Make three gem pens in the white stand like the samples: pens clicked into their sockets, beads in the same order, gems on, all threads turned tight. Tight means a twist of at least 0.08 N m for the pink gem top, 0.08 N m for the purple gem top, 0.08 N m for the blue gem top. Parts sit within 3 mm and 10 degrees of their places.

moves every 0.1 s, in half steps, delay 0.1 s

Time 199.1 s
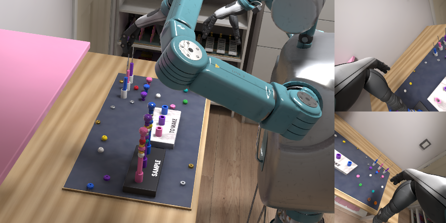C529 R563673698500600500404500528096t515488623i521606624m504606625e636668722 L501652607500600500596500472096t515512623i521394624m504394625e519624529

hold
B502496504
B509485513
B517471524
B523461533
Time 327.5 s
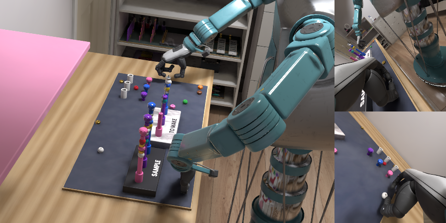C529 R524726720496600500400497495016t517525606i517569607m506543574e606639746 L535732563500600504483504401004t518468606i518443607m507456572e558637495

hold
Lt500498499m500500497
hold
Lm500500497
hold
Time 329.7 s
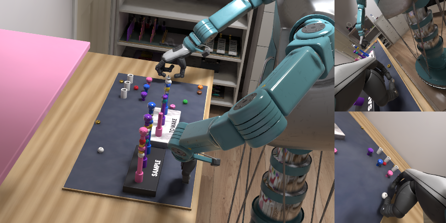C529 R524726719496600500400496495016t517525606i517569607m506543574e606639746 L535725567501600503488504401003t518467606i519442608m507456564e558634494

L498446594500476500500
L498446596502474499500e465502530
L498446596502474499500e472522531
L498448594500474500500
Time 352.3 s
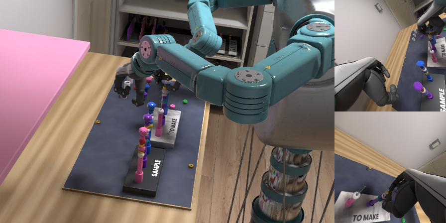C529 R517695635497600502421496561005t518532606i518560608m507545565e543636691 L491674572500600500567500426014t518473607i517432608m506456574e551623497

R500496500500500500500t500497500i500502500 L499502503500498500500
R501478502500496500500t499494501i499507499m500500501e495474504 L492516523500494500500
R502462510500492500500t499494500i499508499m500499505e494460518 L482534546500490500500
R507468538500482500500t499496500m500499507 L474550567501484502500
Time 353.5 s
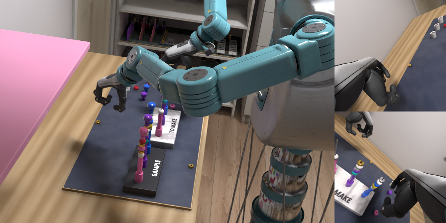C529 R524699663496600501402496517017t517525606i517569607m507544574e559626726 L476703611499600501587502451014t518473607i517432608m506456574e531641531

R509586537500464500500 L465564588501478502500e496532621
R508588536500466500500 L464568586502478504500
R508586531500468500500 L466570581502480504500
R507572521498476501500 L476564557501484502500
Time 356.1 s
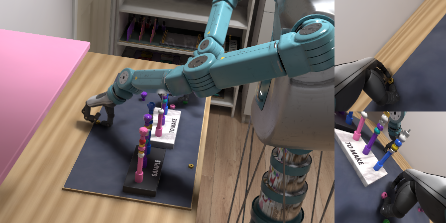C529 R527726673496600499402496482017t517525606i517569607m507544574e573636735 L466732636497600501595504470013t517472606i518433609m506456574e539654582

Lt501498500
Lt500500499i500504499m500500499
Lt501498499i501505498m500500497
hold
Lm500500497
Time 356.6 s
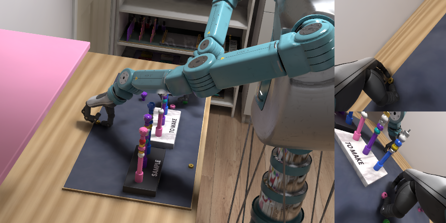C529 R527726673496600499402496482017t517525606i517569607m507544574e573636735 L466732636497600501595504470012t517472605i517433608m506456573e539655582

Lm500500497
Lm500500497
Lm500500497
hold
Lm500500497
L501502497
hold
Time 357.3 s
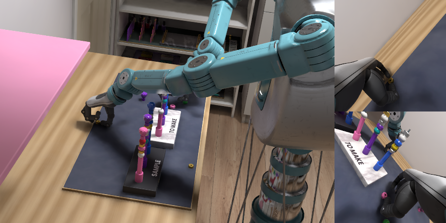C529 R527726673496600499402496482017t517525606i517569607m507544574e573636735 L466732636497600501595504470010t517470605i517434607m506456567e539655582

L502500499m500499498
hold
L500498500
hold
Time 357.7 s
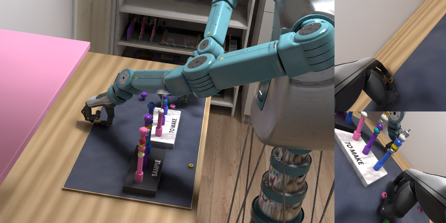C529 R527726673496600499402496482017t517525606i517569607m507544574e573636735 L466732636497600501595504470010t518470605i517433607m506455564e539655581

L500496500t500499500i501505499
L502492499
L502488499
L499492498t500498500i500503499
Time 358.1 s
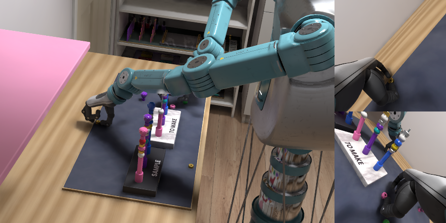C529 R527726673496600499402496482017t517525606i517569607m507544574e573636735 L467732636497600501595503470008t518469605i518437607m506455564e539655581

Li500502500
Lt500497501i500503501m500501510
Lt500497501i500503501
Lt500497501i500504501
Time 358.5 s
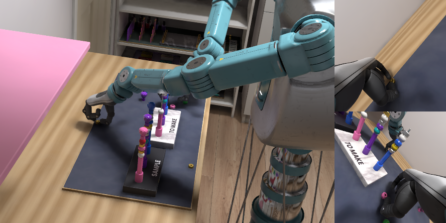C529 R527726673496600499402496482017t517525606i517569607m507544574e573636735 L466731636497600501595504470004t518467605i518440607m506456566e538654579

Lt500499500i500502500m500500502
Lt500507501i499492500m500500501
Lt500508500i499490499
Li499492500
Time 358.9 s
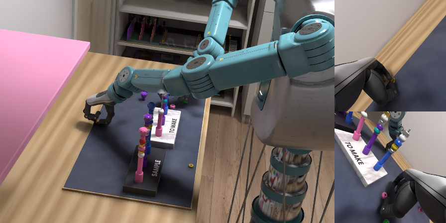C529 R527726673496600499402496482017t517525606i517569607m507544574e573636735 L466731636497600501595504470003t518467607i518441608m506456574e538654579

Lt500502500i500498500
L500500500500504500500t500499500i500501500
L500500500500510500500
L497498499500516500500i500501500
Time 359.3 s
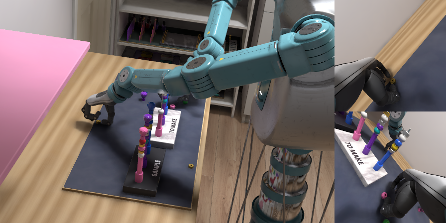C529 R527726673496600499402496482017t517525606i517569607m507544574e573636735 L466731636497600501595504469013t518473607i517433608m506456574e538654579

L497498499500520500500
L497498499500520500500
L498498501500516500500
L498498501500510500500
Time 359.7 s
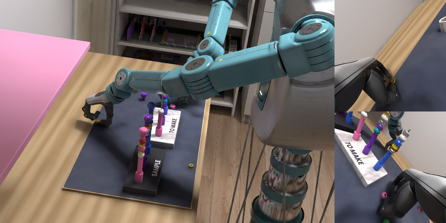C529 R527726673496600499402496482017t517525606i517569607m507544574e573636735 L466730636497600502590504457011t518472607i517434608m506456574e537654577

hold
hold
hold
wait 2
L503500501
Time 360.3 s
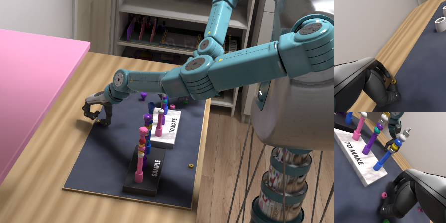C529 R527726673496600499402496482017t517525606i517569607m507544574e573636735 L466730636497600502588504453011t518472607i517434608m506456574e537654577

hold
L503502501
hold
hold
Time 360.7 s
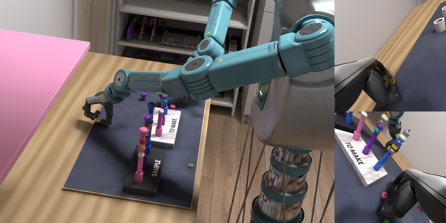C529 R527726673496600499402496482017t517525606i517569607m507544574e573636735 L466730636497600502588504453011t518472607i517434608m506456574e537654577

hold
L503504501
L504508500
L504510500
L500510500
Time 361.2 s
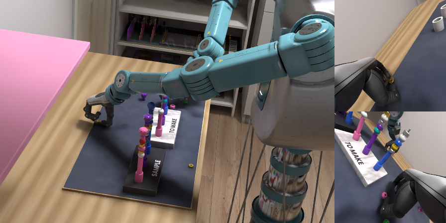C529 R527726673496600499402496482017t517525606i517569607m507544574e573636735 L467731636497600502588504453011t518472607i517434608m506456574e537655577

hold
hold
hold
Lt500495500i500505500
hold
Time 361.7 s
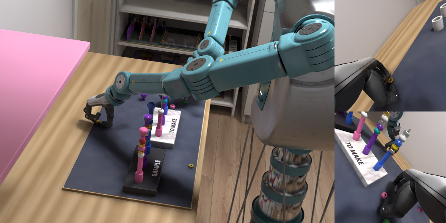C529 R527726673496600499402496482017t517525606i517569607m507544574e573636735 L467732636497600502588504453012t517472606i517434608m506456574e538655578

Li501505500
Li501505500
Li501505500
Lt500498500i500505500
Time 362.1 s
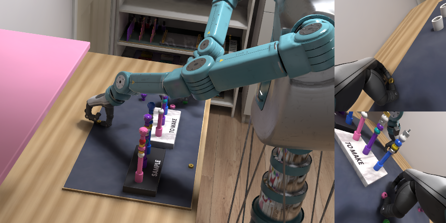C529 R527726673496600499402496482017t517525606i517569607m507544574e573636735 L467732636497600502588504453005t517469606i518440608m506456574e538655578

Lt501501499i500501499
Lt501498498i500502498m500500498
Lm500500497
Lt500497499i500503499m500500497
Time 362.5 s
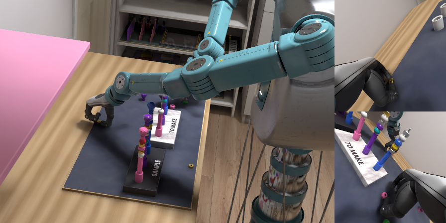C529 R527726673496600499402496482017t517525606i517569607m507544574e573636735 L467732636497600502588504453004t518468605i518442607m506456573e538655579

Lt500498500m500500497
Lt499500501i500502500m500500497
Lm500500497
Lt500499500i501503499m500500497
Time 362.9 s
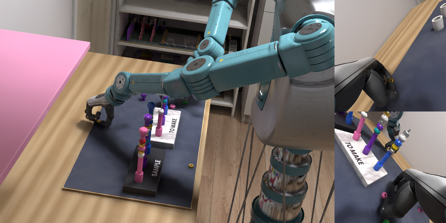C529 R527726673496600499402496482017t517525606i517569607m507544574e573636735 L467732636497600502588504453003t518467606i518442608m506456569e538655578

Lt500499499
L500500500t500498499i501504498m500499498
Lm500499498
L500498500t500499499i500503498
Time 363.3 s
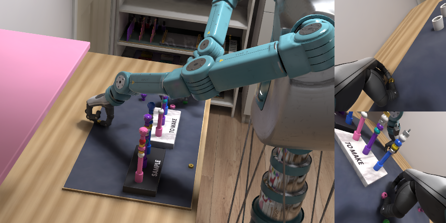C529 R527726673496600499402496482017t517525606i517569607m507544574e573636735 L467732636497600502588504453003t518467606i519442608m506456566e538655578

Lt500500499i500502499
L500498500m500501501
L500496500m500501502
hold
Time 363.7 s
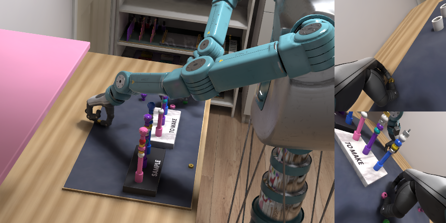C529 R527726673496600499402496482017t517525606i517569607m507544574e573636735 L467732636497600502588504453004t518468606i518442608m506456566e538655578

L500494500
L500492500
L500492500
hold
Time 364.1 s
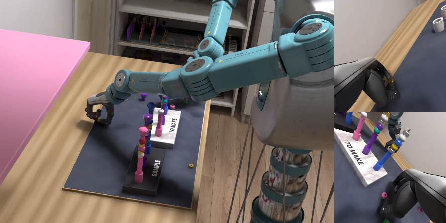C529 R527726673496600499402496482017t517525606i517569607m507544574e573636735 L467730636497600502588504453004t518468606i518442608m506456567e537655576

hold
hold
L504476498500506500500
L511450495500512500500
L531436487500516500500
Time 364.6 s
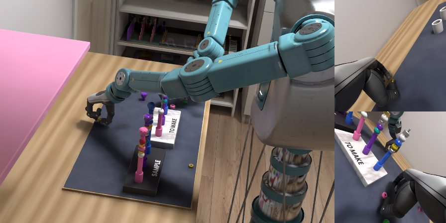C529 R527726673496600499402496482017t517525606i517569607m507544574e573636735 L467728636497600502588504452004t518468606i518442608m506456567e536654574

L554434478500518500500e477480397
L571434473500520500500i500503499e483476395
L580436469499522498500t500498500i501504499
L584436468501522497500m500500499
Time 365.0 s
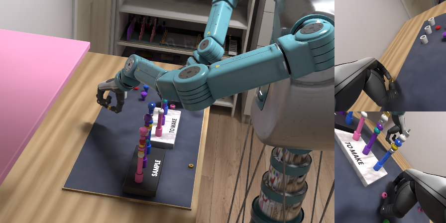C529 R527726673496600499402496482017t517525606i517569607m507544574e573636735 L477714632496600502581505441004t518468606i518442608m506456567e531650553

L582434468501524497500t500497499i501504498
L585434469499524498500m500499498
L585436469499522498500e506464435
L583438470499522498500
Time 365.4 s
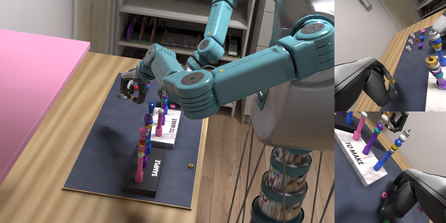C529 R527726673496600499402496482017t517525606i517569607m507544574e573636735 L494701625496600503570505429003t518467606i519442608m506456566e531645536

L580442469499522498500t500498499i500503499m500500499
L567458474499520498500t500498500i500502500
L551480481499518498500t500498501i500501502m500501509
L529496490499512498500t500496502i500503502
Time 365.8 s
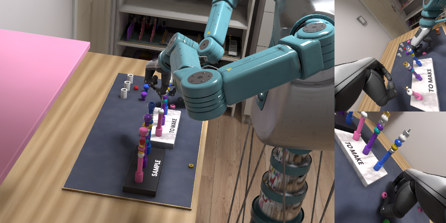C529 R527726673496600499402496482017t517525606i517569607m507544574e573636735 L511689619497600503558505419000t518464605i519446606m506456565e533639524

L512500497t500496501
Lt500496500
L500500500t500495500
Lt500499499i501502499
